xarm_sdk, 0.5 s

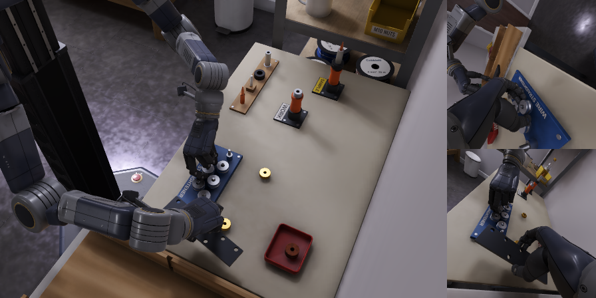R 520 -123 923, 1 7 -100, 15 99 7, 40, tips 15 19 124, 24 74 125, 6 74 125, -10 43 56, -22 42 51. L 419 42 881, 38 -2 -92, 6 100 0, 33, tips 15 -21 125, 24 -69 125, 6 -68 124, -10 -43 56, -22 -42 51. Base. Camera 835 -479 1833, -35 50 -80, 83 55 -2
right.set_servo_cartesian([519.9, -123.0, 923.1, 175.8, 0.2, 171.3])
right.set_gripper_position(355)
right.move_thumb(14.7, 18.7, 124.3)
right.move_index(24.3, 73.5, 124.9)
right.move_middle(6.0, 74.1, 125.3)
right.move_ring(-10.4, 42.6, 55.5)
right.move_little(-22.2, 42.3, 50.6)
left.set_servo_cartesian([418.8, 42.3, 881.2, 179.9, 22.7, 176.3])
left.set_gripper_position(290)
left.move_thumb(14.7, -20.7, 124.5)
left.move_index(23.7, -69.0, 125.1)
left.move_middle(5.6, -67.8, 124.4)
left.move_ring(-10.0, -43.1, 55.9)
left.move_little(-21.9, -41.8, 50.6)
base.move(0.0, 0.0, 0.0)

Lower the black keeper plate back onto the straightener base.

right.set_servo_cartesian([512.8, -110.7, 935.7, 176.5, 0.3, 162.6])
right.set_gripper_position(222)
right.move_thumb(18.6, 49.8, 116.3)
right.move_index(22.4, 56.6, 120.8)
right.move_middle(5.5, 60.9, 121.2)
right.move_ring(-10.6, 42.8, 55.4)
right.move_little(-21.7, 42.3, 50.5)
left.set_servo_cartesian([421.9, 47.3, 910.8, 181.1, 21.3, 179.1])
left.set_gripper_position(311)
left.move_thumb(14.8, -20.9, 124.5)
left.move_index(23.7, -70.5, 125.1)
left.move_middle(5.7, -72.2, 125.4)
left.move_ring(-10.0, -41.6, 58.9)
left.move_little(-21.9, -40.8, 53.1)
base.move(0.1, -0.1, 0.0)
